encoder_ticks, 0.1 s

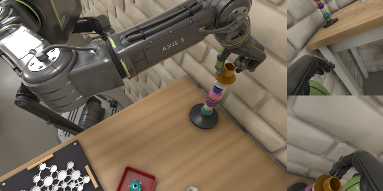R joints 109 42 -94 71 97 -67 6, 620 -238 1166, -2 -1 -100, 91 41 -2, 36, tips 14 21 124, 24 71 125, 6 72 125, -10 41 62, -22 40 55. L joints -25 3 -31 136 -1 -60 1, 289 -8 862, 16 -28 -95, -87 41 -27, 96, tips 15 12 123, 21 -106 124, 4 -106 125, -13 -107 122, -28 -104 102. Torso joints 456. Base. Camera 434 -612 1553, -6 56 -83, 99 11 1
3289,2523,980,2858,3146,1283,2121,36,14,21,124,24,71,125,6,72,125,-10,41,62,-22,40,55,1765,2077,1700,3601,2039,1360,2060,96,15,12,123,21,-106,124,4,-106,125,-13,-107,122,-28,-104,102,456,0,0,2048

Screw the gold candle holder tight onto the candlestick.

3232,2485,1068,2714,3284,1205,1745,29,15,24,124,23,70,125,6,71,125,-10,41,67,-21,39,60,1765,2078,1701,3601,2041,1361,2060,96,15,12,123,21,-106,124,4,-106,125,-13,-107,122,-28,-104,102,456,0,0,2048
